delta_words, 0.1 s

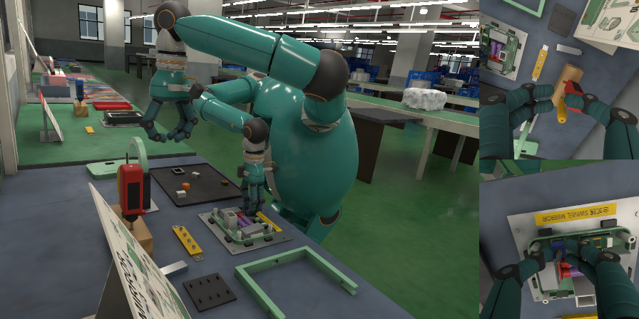R 71 437 881, 4 100 2, 42 0 -91, 15, tips 0 -17 146, 12 15 147, -12 16 146. L -132 193 661, -2 100 0, -64 -1 -77, 13, tips 0 15 129, 12 -14 131, -12 -14 131. Base. Camera 483, 3 31 95, 100 -9 0

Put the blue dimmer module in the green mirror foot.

R down 2 close 15t500506498i500494498m500497499 L close 1t500500499i500500500m500500500 B500500500
